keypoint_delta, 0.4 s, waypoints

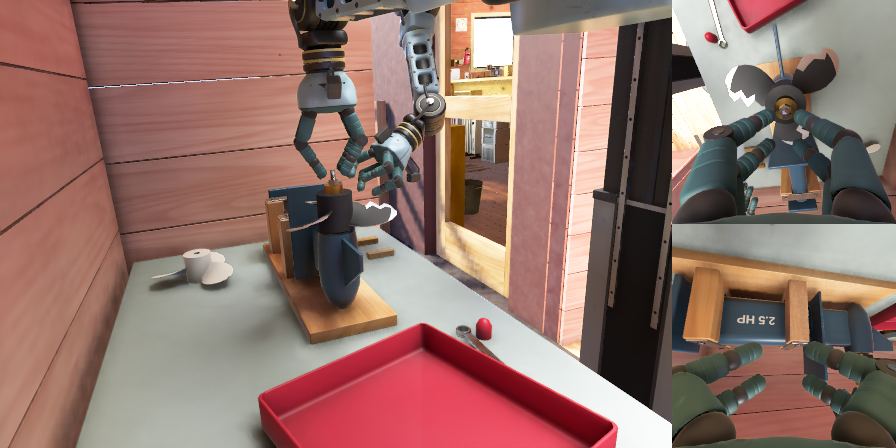R 31 194 891, -72 57 -40, 49 0 -87, 37, tips 19 -27 111, 19 26 111, -19 26 110, -19 -26 110. L -14 112 683, 0 100 0, -99 0 -14, 19, tips 18 18 131, 19 -17 131, -19 -18 131, -19 18 131. Base. Camera 355, -2 29 96, 100 7 0

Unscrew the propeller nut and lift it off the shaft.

Rt500500500i500500500m500501500r500499501 L499510500496499496504499502t500500500i500500500m500500500r500500500 B500500500
